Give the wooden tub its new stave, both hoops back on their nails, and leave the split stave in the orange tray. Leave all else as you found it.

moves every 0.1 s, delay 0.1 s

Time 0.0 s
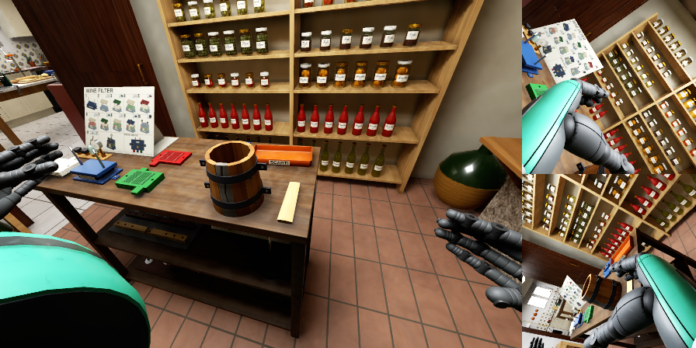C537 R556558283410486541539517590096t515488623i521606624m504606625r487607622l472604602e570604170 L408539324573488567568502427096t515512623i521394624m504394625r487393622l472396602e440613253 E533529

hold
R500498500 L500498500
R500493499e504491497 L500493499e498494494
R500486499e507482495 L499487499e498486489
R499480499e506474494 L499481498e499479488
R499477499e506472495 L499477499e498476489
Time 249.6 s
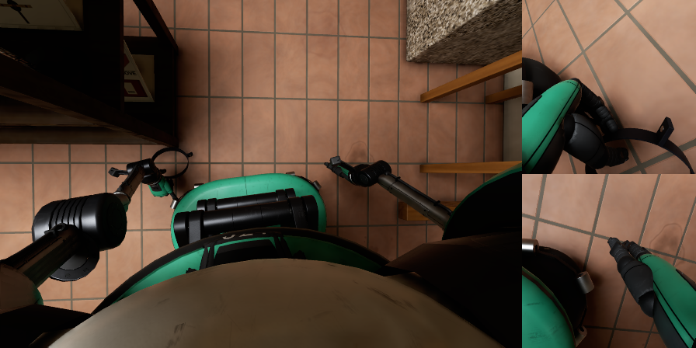C594 R576689234474573437529568567030t556604574i527643597m504653602r483645598l461623585e607566206 L416722237501596527498473596021t515493625i520460616m505454620r489455615l460378585e433591225 E492562

Li500499499m500496500
Lt500488500m499496500
Lt499481500m499498499
Lt499477499m499501499r501500500
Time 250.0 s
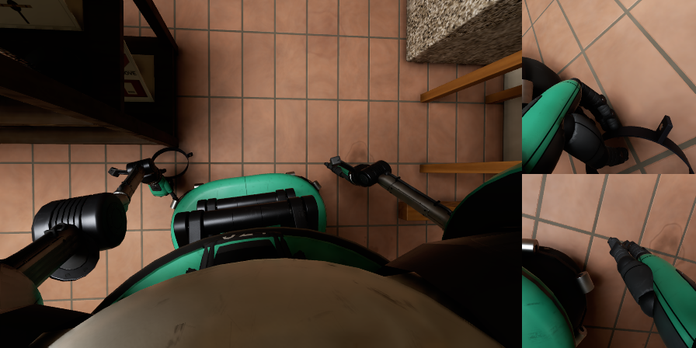C594 R577689234474573437529568567030t556604574i527643597m504653602r483645598l461623585e607566206 L416722238501596527498473596023t515491625i521457617m506449621r488454615l460378585e433591225 E492562

Lt501477497i499501499m500503500
Lt502478496
Lt503477493i500501499m500504500r501501499
Lt503476492i500502498m500507498r500503498
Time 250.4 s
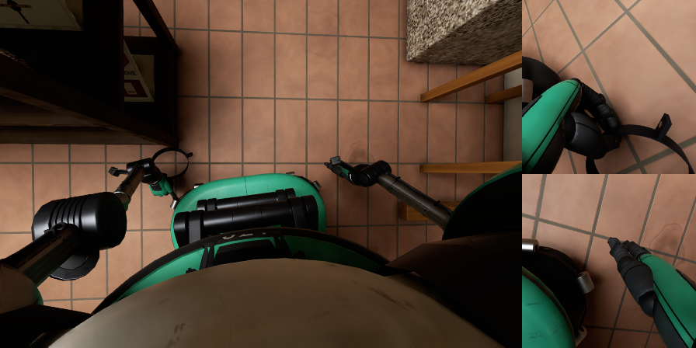C594 R577689234474573437529568567030t556604574i527643597m504653602r483645598l461623585e607566206 L416722238501596527498473596003t514469624i520455618m505449622r489453615l460378585e434591226 E492562

Lt503476491i500502498r500506497
Lt503476491i499502498m500509496r500508496
Lt502476490i499502498m500510495
Lt502476490r501508496
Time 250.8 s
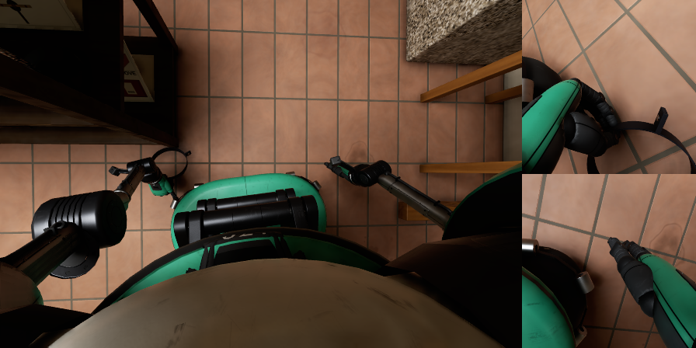C594 R577689234474573437529568567030t556604574i527643597m504653602r483645598l461623585e607566206 L416722238501596527498473596000t515464623i521451618m505447623r489453615l460378585e434591226 E492562

hold
Lt503480491r500498501
Lr500495502
L499499503t502480491r499493503
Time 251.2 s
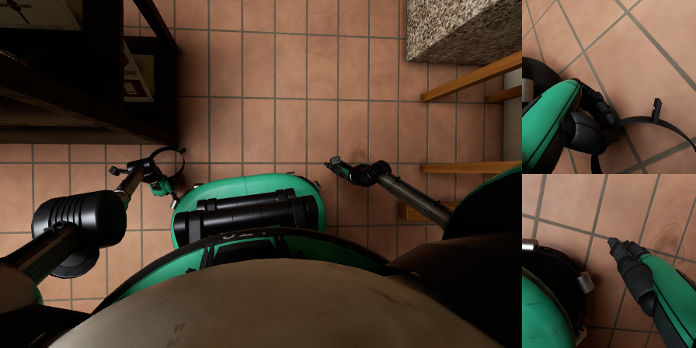C594 R577689234474573437529568567030t556604574i527643597m504653602r483645598l461623585e607566206 L416722238501596526498474596000t516461622i520449618m504447623r488457614l460378585e434591226 E492562

L499498502t501480491r500496502
L499497501t500480491r501501500
L499495500
L499494499
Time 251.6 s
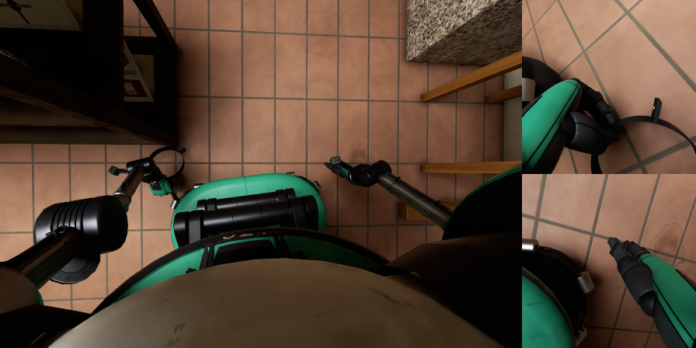C594 R577689234474573437529568567030t556604574i527643597m504653602r483645598l461623585e607566206 L416721238501596527498473596000t516461622i520449618m504447623r488451616l460378585e434591223 E492562

L500493498
L500492497
L500492497
L500492497e498499481
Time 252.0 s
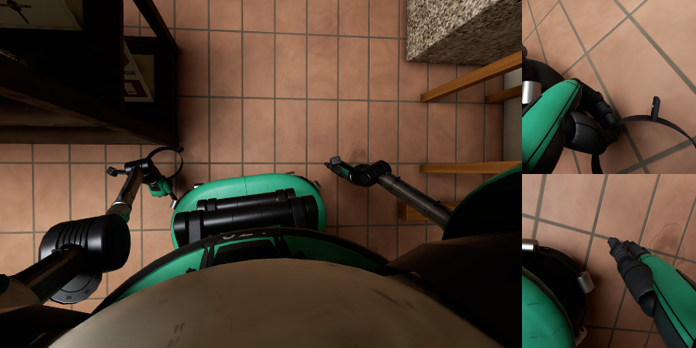C594 R577689234474573437529568567030t556604574i527643597m504653602r483645598l461623585e607566206 L416719238501596527498473596000t516461622i520449618m504448623r489453615l460378585e435592215 E492562

L500492497e497499482
L500491496
L501492497
L500492497t502480491r500501499
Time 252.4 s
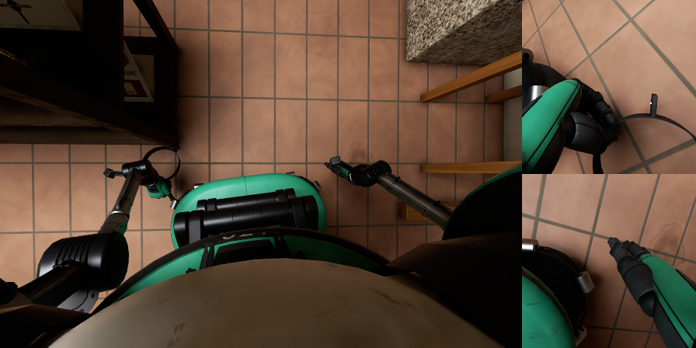C594 R577689234474573437529568567030t556604574i527643597m504653602r483645598l461623585e607566206 L416715236501596527498473596000t516460622i520449618m504448623r489453615l460378585e434591208 E492562

L500493497t502479490
L500493497t501478490
L500495498
Lt499478490
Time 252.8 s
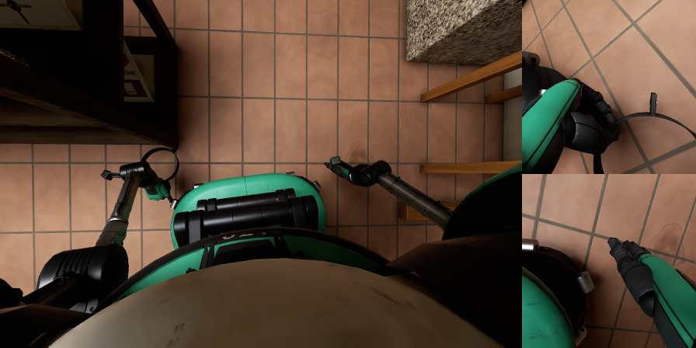C594 R577689234474573437529568567030t556604574i527643597m504653602r483645598l461623585e607566206 L416713235501596527498473596000t517460622i520448618m504449623r489454614l460378585e434591203 E492562

hold
hold
L498496499
L496492497
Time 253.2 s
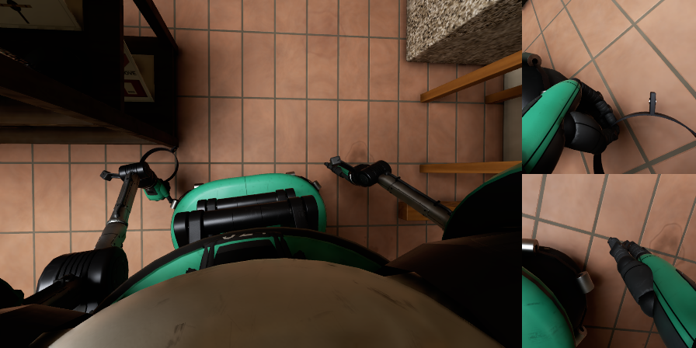C594 R577689234474573437529568567030t556604574i527643597m504653602r483645598l461623585e607566206 L416712235501596527498473596000t517459622i520448619m504448623r489454614l460378585e434591202 E492562

L492486495
L489481493
L487477492
L487476491
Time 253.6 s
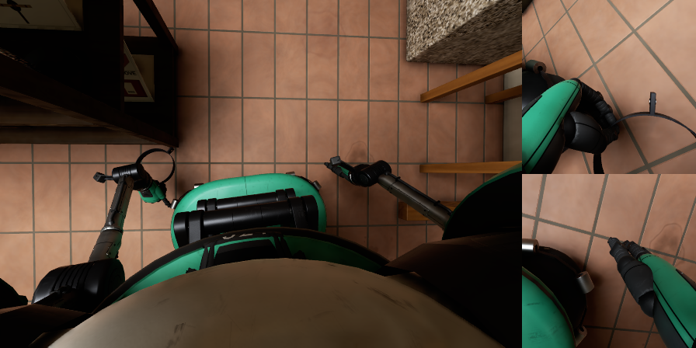C594 R577689234474573437529568567030t556604574i527643597m504653602r483645598l461623585e607566206 L413707233501596527498473596000t517459622i520448619m504449623r489454614l460378585e433589196 E492562

L487475492501501500500
L488474491501502500500e499491477
L490471491500505500500e504490476
L491469490500507500500
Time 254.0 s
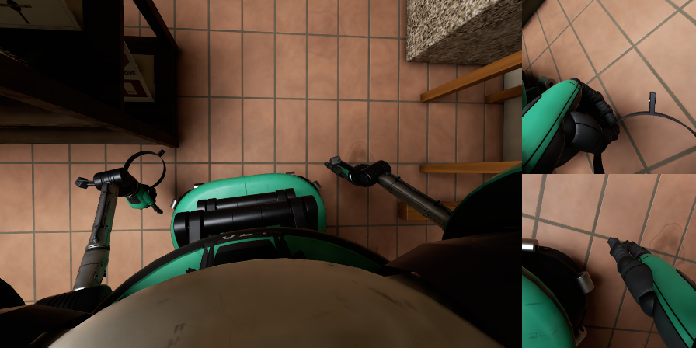C594 R577689234474573437529568567030t556604574i527643597m504653602r483645598l461623585e607566206 L408697230501596527499473596000t517459622i520448619m504449623r489454614l460378585e432586186 E492562

L493467490501510500500
L494465489501512500500e505485472
L495464489501514500500e505484473
L494463489500515501500
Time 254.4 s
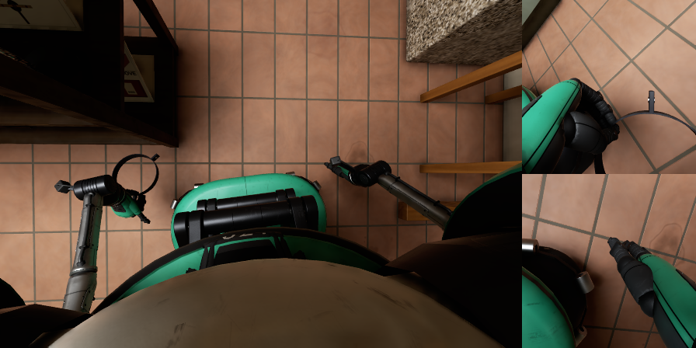C594 R577689234474573437529568567030t556604574i527643597m504653602r483645598l461623585e607567206 L405684226505596527512473595000t517459622i520447619m504449623r489454614l460378585e433580176 E492562

L494463489500515501500
L495463489501515500500
L495463489501514500500
L495463490501514500500e488471477
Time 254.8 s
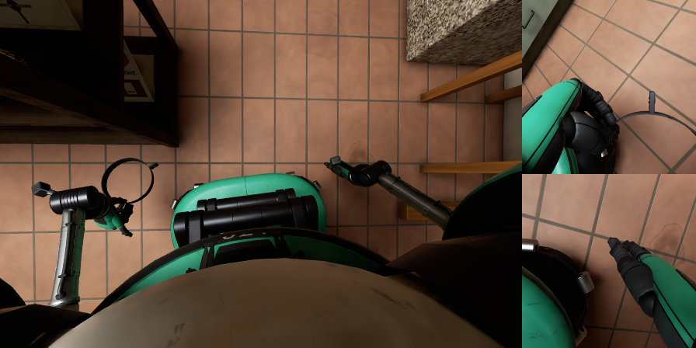C594 R577689234474573437529568567030t556604574i527643597m504653602r483645598l461623585e607566206 L403669221510596525531473591000t517459622i520447619m504449623r489454614l460378585e431571165 E492562

L495464490500514500500
L495467490500513500500
L496474493501510500500
L498483495501507499500
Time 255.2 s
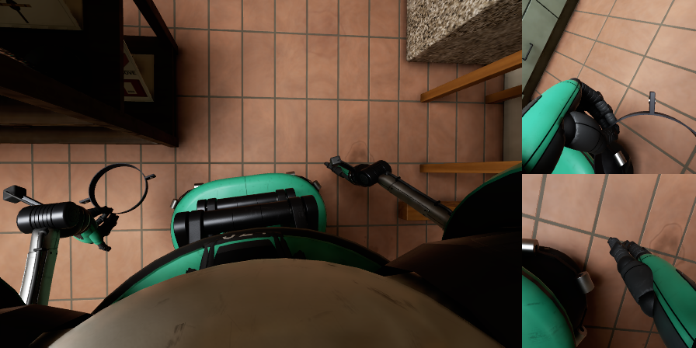C594 R577688234474573437529568567030t556604574i527643597m504653602r483645598l461623585e607566206 L401654217514596523549473583000t517459622i520447619m504449623r489454614l460378585e427560156 E492562

L499492498
hold
hold
hold
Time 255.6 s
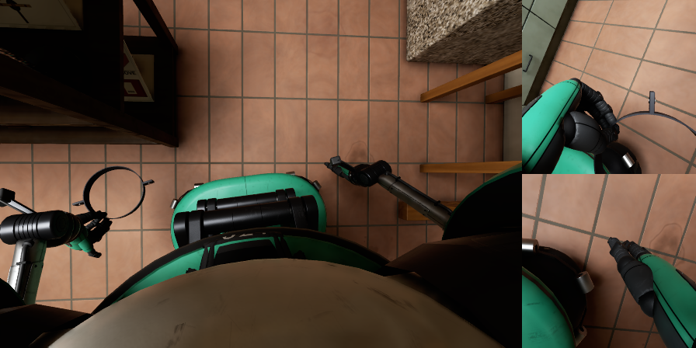C594 R577688234474573437529568567030t556604574i527643597m504653602r483645598l461623585e607566206 L401650215516596522553472580000t517459622i520447619m504449623r489454614l460378585e426556154 E492562

L500499500
Rt510493504i499496505m500498502
Rt523468520i497488512m500487511r501494506l500499501
Rt514437538i495473522m500476517r502487512l503495507
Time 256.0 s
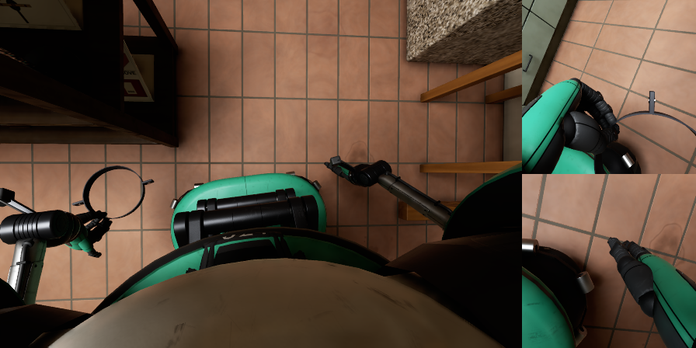C594 R577688234474573437529568567030t557603575i527643598m504653602r483645598l461623585e607566206 L401650215516596522553472580000t517459622i520447619m504449623r489454614l460378585e426556154 E492562

Rt480414546i496472520m500463519r504476519l508488513
Rt442412531m500468512r504475516l510486513
Rt449442513i499486507m500477506
Rt465469499m500490502r501486505l503496503
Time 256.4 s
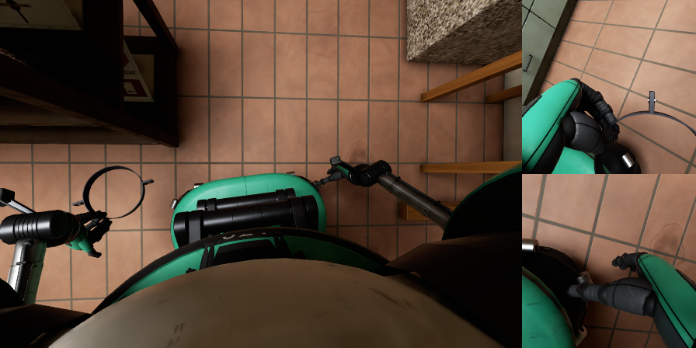C594 R577688234474573437529568567081t552519624i522614621m504617623r486623616l468612596e607566206 L401650215516596522553472580000t517459622i520447619m504449623r489454614l460378585e426556154 E492562

Rt486489497r500491503l502496503
hold
Rr500497501
R500498501 L500497501
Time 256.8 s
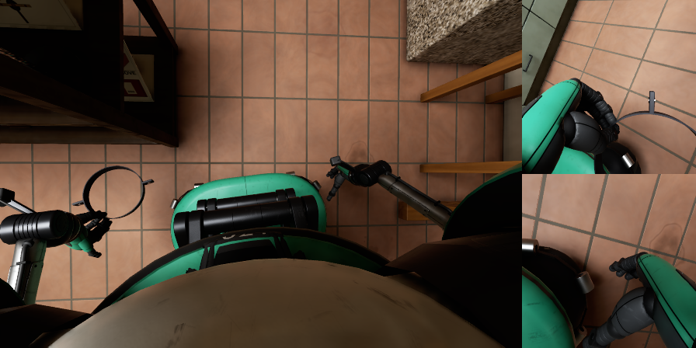C594 R577688234474573437529568567096t516488623i521606624m504607625r487608621l471606601e607566206 L401650215516596522553472580000t517459622i520447619m504449623r489454614l460378585e426556154 E492562

R500494502e498496498 L500494501e508500499
R500490502e497492496 L500490501501500500500e514499499
R500487501501500500500e495489495 L500486501e516497499
R499485500e495486496 L500484500501500500500e514494499
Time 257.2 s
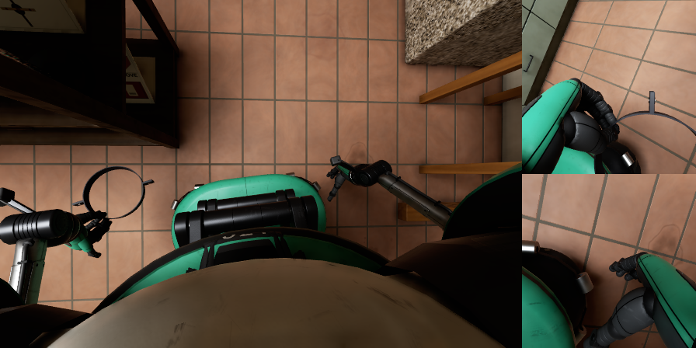C594 R577689236474573437529568567096t515488623i521606624m504607625r487607622l472605602e607567206 L400650217516596523553472580000t517459622i520447619m504449623r489454614l460378585e429558154 E492562

R499481501e495483496 L500481500e513490499
R500478501e495480495 L500478500e512488499
R500475501e496478494 L500475500e512487499
R500472501e498476494 L500471500e513485499
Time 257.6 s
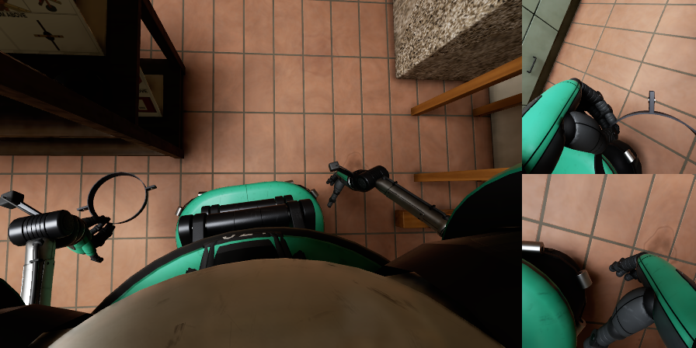C586 R576693242474573437528568568096t515488623i521606624m504607625r487607622l472605602e605572210 L400654222516596524553472580000t517459622i520447619m504449623r489454614l460378585e434566159 E492562

R500474500500500500500e498476495 L500473500e511484499
R500476500e497477495 L500475501e509484500
R500478500e496479496 L500478500e507484500
R501478501e496479496 L500478500e507483500
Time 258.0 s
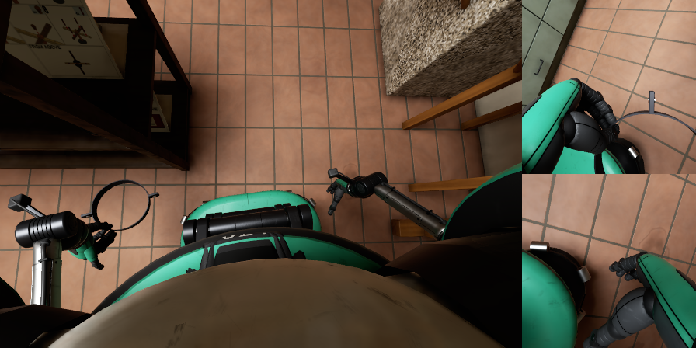C583 R575696249474574437528568568096t515488623i521606624m504607625r487607622l472605602e603576214 L399657228516596524553472580000t517459622i520447619m504449623r489454614l460378585e438574165 E492562

R500478500e496479496 L500478500e506483500
R500477500e496479496 L500477501e506483500
R500479499e496479497 L500478500e506483500
R500478500e497479497 L501477500501500500500e506482500
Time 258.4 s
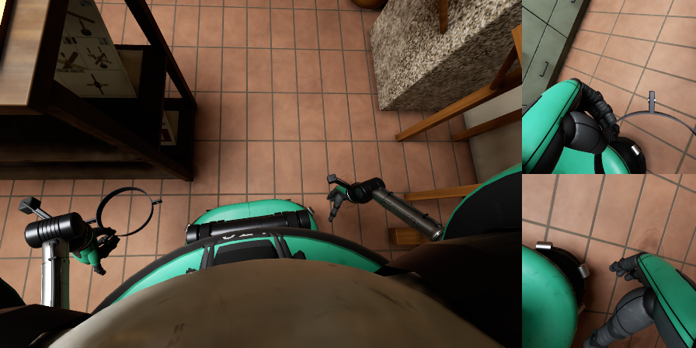C579 R574699255474574437528568568096t515488623i521606624m504607625r487607622l472605602e601581219 L398661234516596523553472580000t517459622i520447619m504449623r489454614l460378585e440580171 E492562

R500479500e496479497 L500478500e506482500
R500479500e496479497 L500478499e505482501
R500480500e496480498 L500479500e505482501
R500479500e496480497 L500479500e505482501
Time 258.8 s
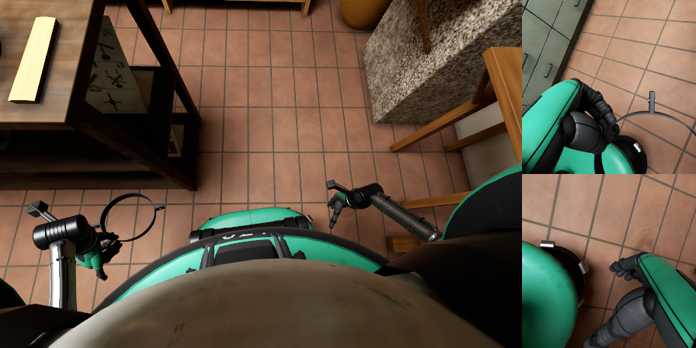C576 R573703260474573437528568568096t515488623i521606624m504607625r487607622l472605602e598584223 L397664239516596524552471580000t517459622i520447619m504449623r489454614l460378585e441585176 E492562

R500477500e498478496 L500477500e505482501
R500477499e498478496 L500476500e505482501
R500478499e497479497 L501477499500500500500e505482501
R500479499e496480498 L501479499e504482502
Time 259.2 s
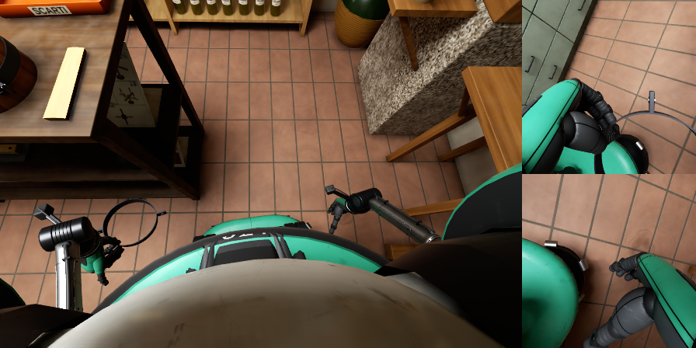C573 R573705265474574437528568568096t515488623i521606624m504607625r487607622l472605602e597587227 L397666243516596524552471580000t517459622i520447619m504449623r489454614l460378585e443588181 E492562

R501479500e497479498 L500479500e504481502
R501479500e497479498 L500478500e504481502
R500479500e497480498 L500478500e504481502
R500479500e497480498 L500479500e504481501
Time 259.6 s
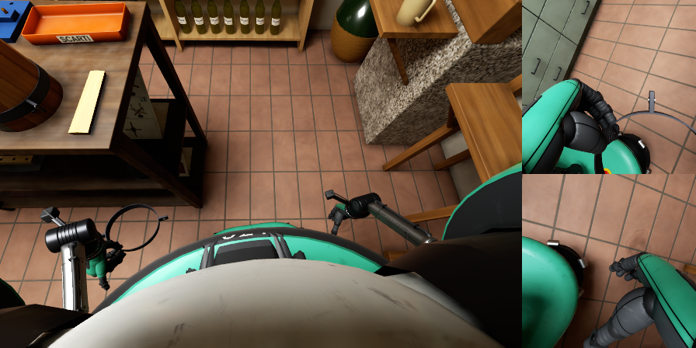C571 R572707269474573437528568568096t515488623i521606624m504607625r487607622l472605602e595589231 L396668247515596524552472580000t517459622i520447619m504449623r489454614l460378585e444592186 E492562

R500479500e497480498 L500479500e504481502
R500478499e498479498 L500477499500500500500e505481501
R500478499e498479498 L500477499e504481501
R500479499e497480498 L500478500e504481502
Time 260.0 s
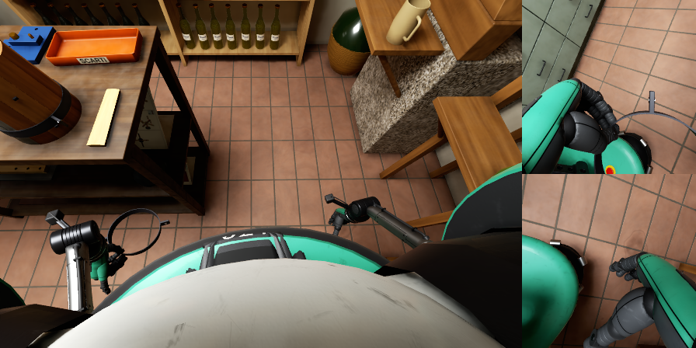C569 R572709273474573437528568568096t515488623i521606624m504607625r487607622l472605602e593591234 L396670251515596524552472581000t517459622i520447619m504449623r489454614l460378585e445594190 E492562

R500479499e497480498 L500478500e504481502
R500478499e498479498 L500477500e505480502
R500477500e498478498 L500477500e505480502
R500478500e497479499 L501478500e505480503
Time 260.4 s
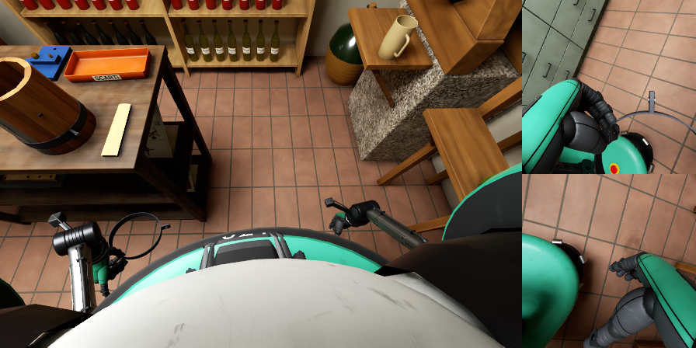C567 R571710276474573437528568568096t515488623i521606624m504607625r487607622l472605602e592592236 L395671254515596523552472581000t517459622i520447619m504449623r489454614l460378585e447596194 E492562

R500479499e497479499 L500478499500500500500e504480502
R500478499e498479499 L500478499e504480503
R500478499e498479499 L500477500e505479503
R501478500e497479499 L500478500e505479503
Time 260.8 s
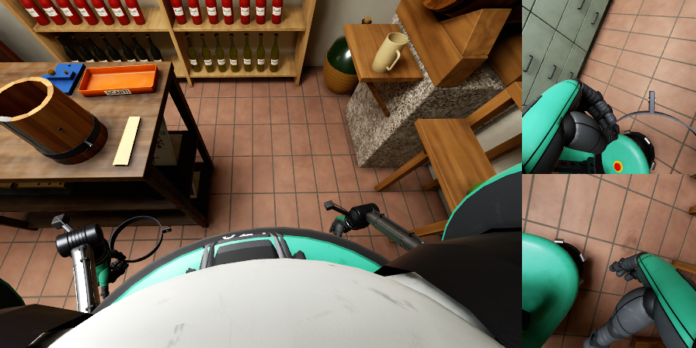C565 R571711278474573437528568568096t515488623i521606624m504607625r487607622l472605602e591594238 L395672257515596523552472581000t517459622i520447619m504449623r489454614l460378585e448598198 E492562

R501478500e497479499 L500478500e505479503
R501478499e497479499 L501478499e506479504
R500478499499500500500e497479499 L501477499e507479505
R500479499e496479500 L500478499500500500500e507479505
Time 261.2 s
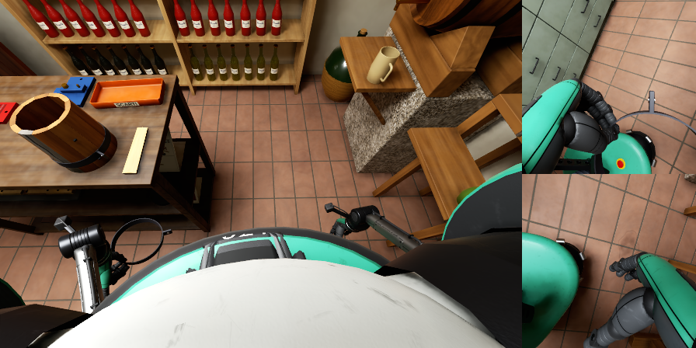C564 R571711280474573437528568568096t515488623i521606624m504607625r487607622l472605602e589595240 L395673259516596523552472581000t517459622i520447619m504449623r489454614l460378585e450599201 E492562

R499482500e495480502 L500481500e506479506
R500485499e493481503 L500485500e506480507
R500489500e494486502 L500488500e506485506
R500492500e497492500 L500492500e507491506
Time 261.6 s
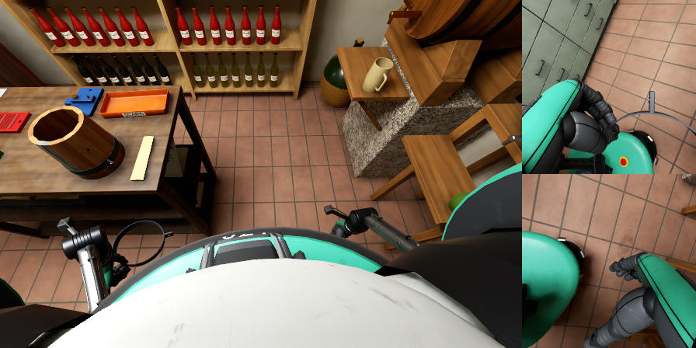C563 R570713281474573436527569567096t515488623i521606624m504607625r487607622l472605602e587596242 L395675260516596523552472581000t517459622i520447619m504449623r489454614l460378585e453600205 E492562

R500496500e499497498 L501495500e507498505
L500497500e504500503
L500498500500500500500e502501501
R500499500
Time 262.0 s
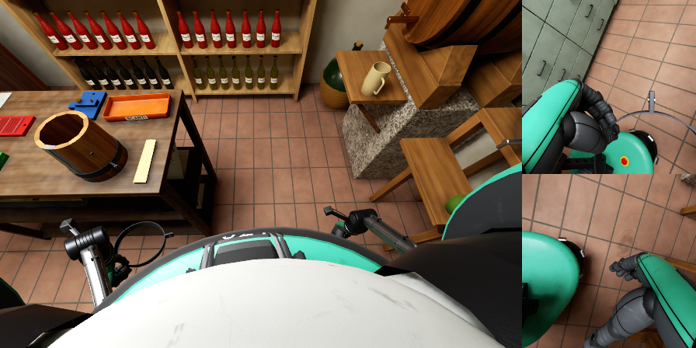C563 R570714282474573436528569567096t515488623i521606624m504607625r487607622l472605602e586597242 L395676260516596523552472581000t517459622i520447619m504449623r489454614l460378585e455601207 E492562

hold
hold
Rt500508501i500497501m500496500r500496500l500497502 L502496501501503500500e497499495
Rt500513501i500491501m500490500r500491500l500493504 L504492502501506500500e494498490
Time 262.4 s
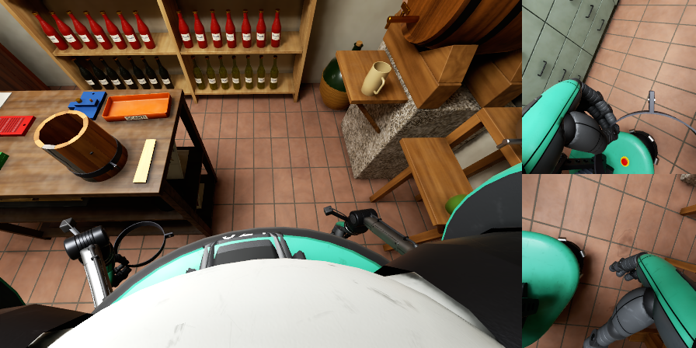C563 R570714281474573436528569567096t515488623i521606624m504607625r487607622l472605602e586597242 L395675260516596522552473581000t517459622i520447619m504449623r489454614l460378585e455601207 E492562

Rt500515501i500489501m500487500r500488500l500491505 L506487504500511500500e489496483
Rt500513500i500487500m500487500r500488500l500491504 L509483507500516500500e483494478
Rt500513500i500488500m500487500r500488500l500490504 L511481508501519500500e476491473
Rt500513500i500488500m500488500r500488500l500491502 L512480508501520499500e469489472
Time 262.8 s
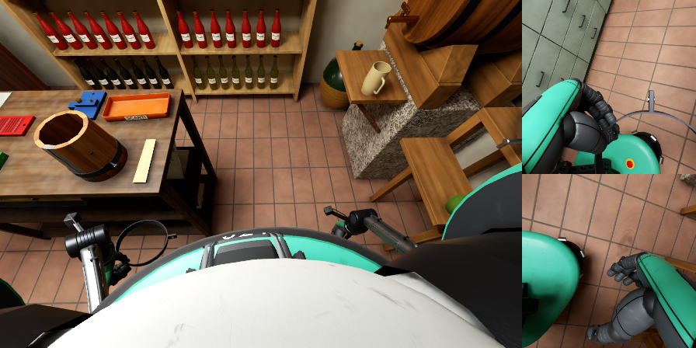C563 R570714281474573436528569567076t515503624i521594625m504594625r487595622l472596607e586597242 L397671262518596520563473573000t517459622i520447619m504449623r489454614l460378585e451599201 E492562

Rt500512500i500488500m500488500r500488500l500490501 L512480508500521499500e464488475
Rt500505500i500488500m500489500r500488500l500487500 L512480509500521499500e462487479
Rt500503500i500495500m500495500r500495500l500494500 L513481509501521499500e470488484
Rt500502500i500496500m500496500r500495500l500495500 L513481509501520499500e479490489
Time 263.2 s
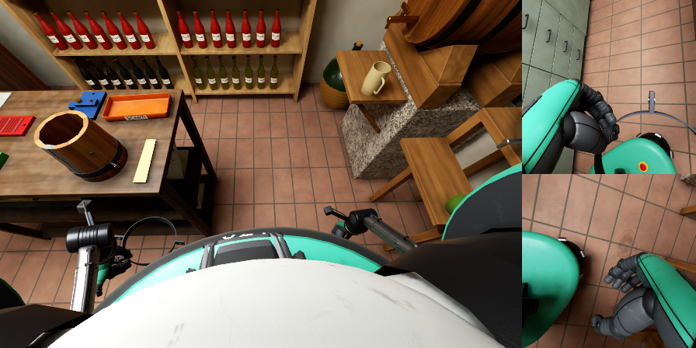C563 R570714282474573436528569567047t515517624i521579625m504579625r487580622l472582609e586597242 L402664265523596514581473552000t517459622i520447619m504449623r489454614l460378585e437595191 E492562

Rt499500500m499500500 L513481510501520499500
R500499501t500507499i500495499m500498500 L512481510500521500500
R497498504501500501500t500501500i500499500m499500500 L512482510500521500500
R492496508501500503500t501508499i500496500m500498500 L512483511500520499500
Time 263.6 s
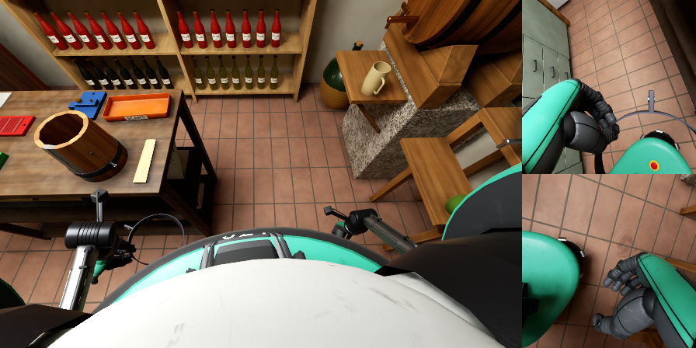C563 R570714282474573436528569567041t515519624i521574625m504576625r487575622l472577609e586597242 L408656268526596507593473526000t517459622i520447619m504449623r489454614l460378585e430591188 E492562

R484493515503499505500t500498500i500501500m500499500 L512484512501520499500
R478490522504499507500i500501500 L512485512501521500500
R475488526505499509500 L513485512500521500500e481495502
R474486528504499510500 L513486512500520500500e480495505
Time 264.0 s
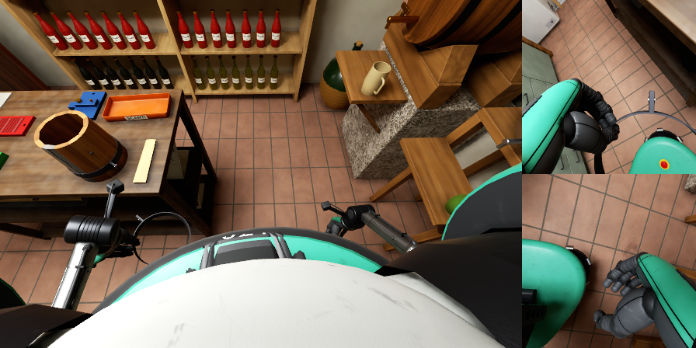C563 R565712287470573439523568570038t515521624i521573625m504574625r487575622l472577609e585597243 L413650273527596499596473499000t517459622i520447619m504449623r489454614l460378585e424589187 E492562

R473485528505498510500 L512487513500520500500
R474484528505498510500 L512487513500520500500
R475483527506498509500 L513488514500520501500
R475482527506499509500 L513488514501520501500
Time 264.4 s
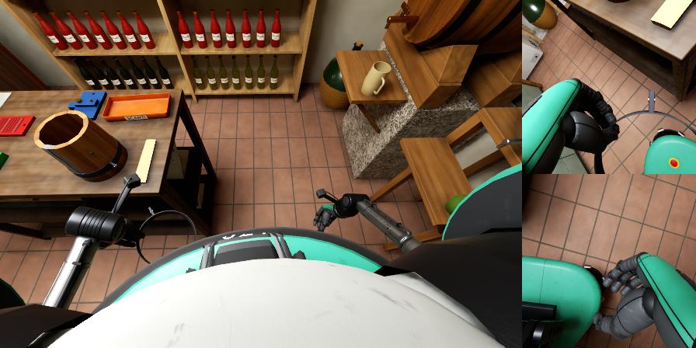C563 R554706299462573443512565575040t515520624i521574625m504574625r487575622l472577609e583598246 L418645277524597491592474472000t517459622i520447619m504449623r489454614l460378585e417588190 E492562

R475481526506499510500 L513488514501521501500
R476480526506498510500 L513488514500521501500
R476479525506498509500 L513488514500520502500
R476478525506498509500 L513489515501520502500
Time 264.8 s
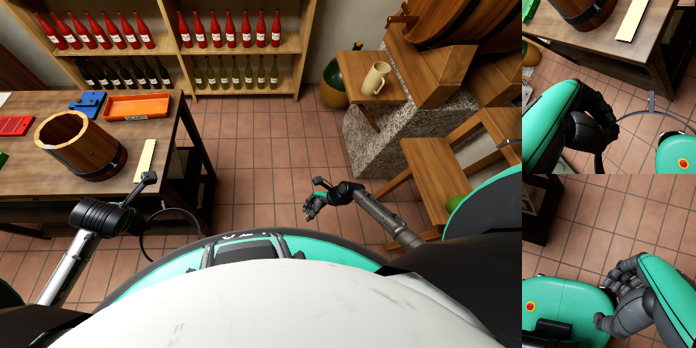C563 R544698310454572448502559581040t515520624i521574625m504574625r487575622l472577609e582598249 L423640283518597485581477446000t517459622i520447619m504449623r489454614l460378585e411587194 E492562

R476477525506498510500 L513489515502520502500
R478477524506497510500 L513488516502520502500e484497516
R478475524507497509500 L513488516501520502500
R478475523507498509500 L513488516502520502500
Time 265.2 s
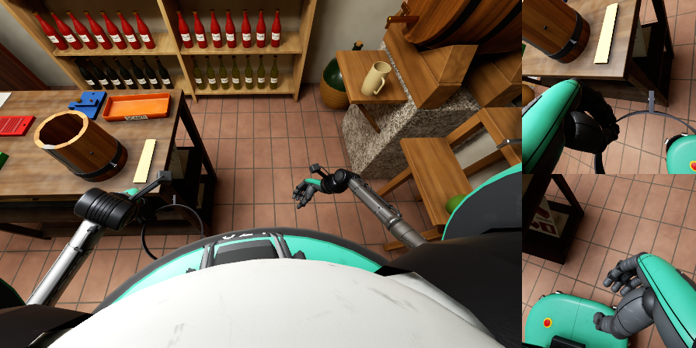C563 R534689320446570452492552585040t515520624i521574625m504574625r487575622l472577609e580599252 L428636289510598483563481425000t517459622i520447619m504449623r489454614l460378585e405586199 E492562

R478474522507498509500 L513488516502520502500
R479473522507498509500 L513487516503520503500
R479471522507498509500 L513486517503520502500
R480471521507497509500 L513485518503520502500
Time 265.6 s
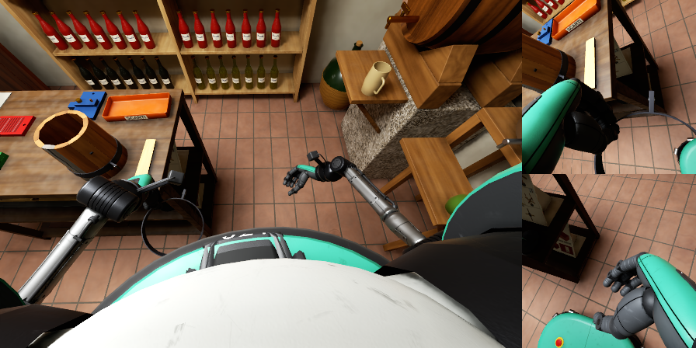C563 R525678329440567457483541590040t515520624i521574625m504574625r487575622l472577609e578599255 L433632295501599484541485410000t517459622i520447619m504449623r489454614l460378585e401586206 E492562

R480471520507497509500 L513484519503520502500
R481470520508497509500 L513484519504520502500
R481469519508498509500 L513483519505519502500
R482468519508498509500 L512482518506519502500
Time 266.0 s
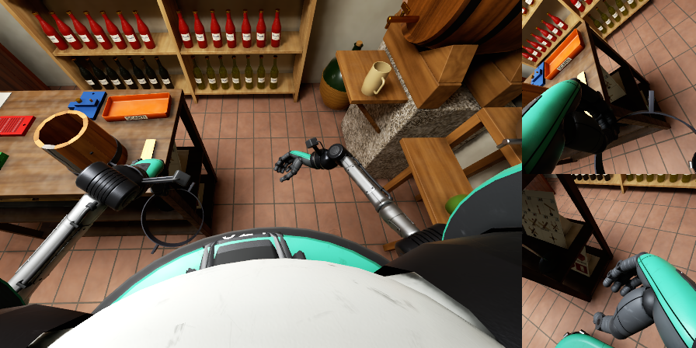C563 R516666338433564462475529592040t515520624i521574625m504574625r487575622l472577609e575599258 L438626303493599490514491401000t517459622i520447619m504449623r489454614l460378585e397585213 E492562

R482468517508497509500 L512481518507519502500
R483466517508497509500 L512482517507519501500
R484466516508497509500 L511481517508518501500
R485466515508498509500 L510481517509518500500
